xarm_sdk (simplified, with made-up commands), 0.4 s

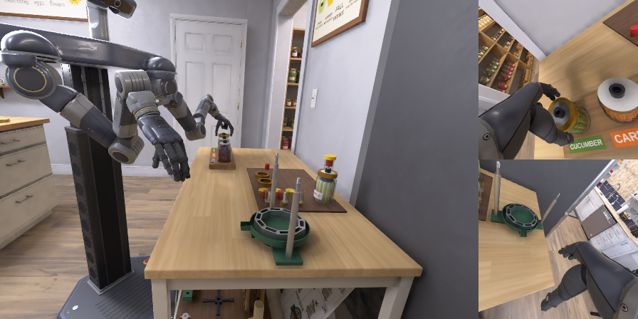R 475 -77 209, 0 0 -100, 100 0 0, 96, tips 15 -12 123, 21 106 124, 4 106 125, -13 107 122, -28 104 102. L 21 729 143, 0 -1 -100, -62 -78 1, 83, tips 15 2 125, 24 -96 125, 7 -96 125, -10 -41 64, -22 -40 56. Base. Camera 927 -436 406, -53 80 -28, 82 56 5
right.set_servo_cartesian([474.9, -77.1, 208.9, -179.9, 0.1, 90.0])
right.set_gripper_position(850)
right.move_thumb(14.9, -12.0, 123.1)
right.move_index(21.1, 105.6, 124.2)
right.move_middle(3.9, 106.3, 125.3)
right.move_ring(-12.5, 106.7, 121.6)
right.move_little(-28.2, 104.4, 102.2)
left.set_servo_cartesian([20.7, 729.2, 143.1, 179.7, -0.1, -38.5])
left.set_gripper_position(733)
left.move_thumb(15.5, 1.9, 124.5)
left.move_index(24.0, -95.9, 125.4)
left.move_middle(6.6, -95.8, 125.3)
left.move_ring(-10.0, -40.8, 63.7)
left.move_little(-22.0, -39.6, 56.5)
base.move(0.0, 0.0, 0.0)

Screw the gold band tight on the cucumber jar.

right.set_servo_cartesian([474.8, -77.0, 208.8, -179.8, 0.1, 90.0])
left.set_servo_cartesian([21.4, 728.6, 144.5, 179.6, -0.1, 9.7])
left.move_index(24.0, -95.7, 125.5)
left.move_middle(6.6, -96.0, 125.3)
left.move_ring(-9.9, -39.8, 65.7)
left.move_little(-21.8, -39.6, 58.9)
base.move(-0.1, -0.1, 0.0)
